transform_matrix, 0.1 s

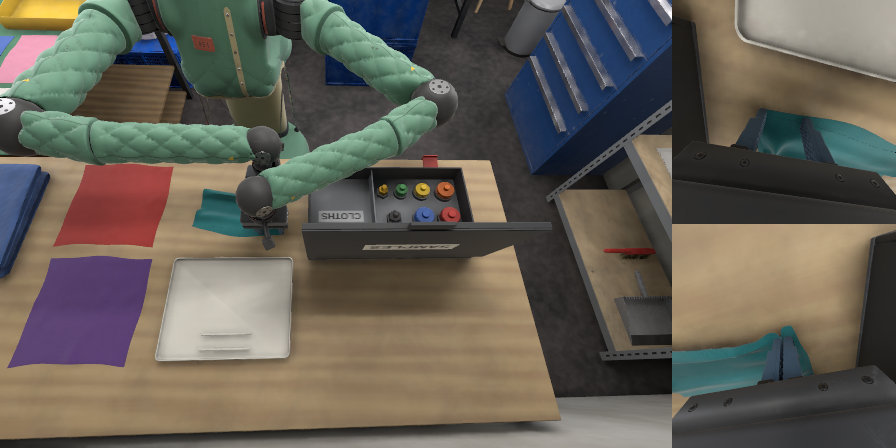R 641 185 16, 15 0 -99, 4 100 0, 2. L 735 183 14, -6 0 -100, 0 -100 0, 48. Base. Camera 1092 320 825, -42 5 -91, 2 100 4
right matrix: -0.987 0.044 0.153 0.641 0.044 0.999 -0.003 0.185 -0.153 0.004 -0.988 0.016; gripper: 0.002
left matrix: 0.998 0.002 -0.056 0.735 0.003 -1.000 0.001 0.183 -0.056 -0.001 -0.998 0.014; gripper: 0.048
base: 0.000 0.000 0.000

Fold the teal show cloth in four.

right matrix: -0.987 0.043 0.153 0.641 0.043 0.999 -0.004 0.185 -0.153 0.002 -0.988 0.015; gripper: 0.000
left matrix: 0.998 0.003 -0.056 0.735 0.003 -1.000 0.001 0.183 -0.056 -0.001 -0.998 0.012; gripper: 0.040
